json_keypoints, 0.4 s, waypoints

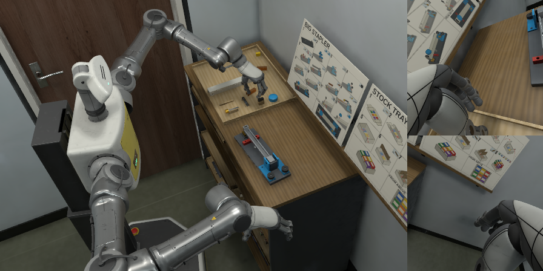R 532 -421 254, 0 0 -100, 100 -1 0, 104, tips 9 -10 133, 25 112 135, 7 113 135, -11 113 131. L 618 355 107, 0 0 -100, -84 54 0, 32, tips 15 -27 134, 26 -74 135, 7 -74 136, -11 -44 71. Base. Camera 442 -1109 1428, -4 69 -72, 99 -9 -13
{"right": {"points": [531.9, -420.8, 374.0, 470.0, -420.4, 254.0, 593.7, -421.2, 254.0], "thumb": [8.8, -10.0, 133.1], "index": [24.9, 112.3, 134.9], "middle": [6.5, 112.7, 135.3], "ring": [-11.4, 113.1, 131.3]}, "left": {"points": [617.7, 354.9, 227.4, 596.3, 369.3, 107.4, 639.7, 341.6, 107.4], "thumb": [14.6, -26.5, 134.2], "index": [25.9, -74.3, 135.4], "middle": [7.1, -74.2, 135.6], "ring": [-10.9, -43.6, 71.0]}, "base": [0.0, 0.0, 0.000]}

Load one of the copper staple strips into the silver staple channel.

{"right": {"points": [531.8, -420.7, 373.9, 469.9, -420.3, 253.9, 593.6, -421.1, 253.8]}, "left": {"points": [624.0, 462.5, 212.0, 608.6, 483.5, 92.1, 639.0, 441.9, 92.0], "thumb": [14.5, -26.2, 134.2], "index": [25.8, -74.0, 135.4], "ring": [-10.9, -43.6, 71.1]}}
